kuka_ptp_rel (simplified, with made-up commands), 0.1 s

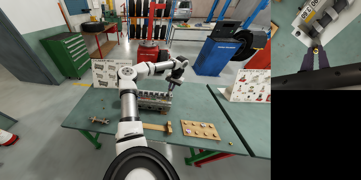R joints -21 100 94 80 79 88 -25, 800 -190 992, 0 1 -100, 55 84 0, 12. Torso joints 681. Base. Camera 251 11 1476, 71 10 -69, 14 -99 0

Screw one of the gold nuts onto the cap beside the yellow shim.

PTP_REL {A1 -0.04, A2 -0.40, A3 -0.49, A4 0.17, A5 0.57, A6 0.31, A7 12.12}
GRIP(0.3)
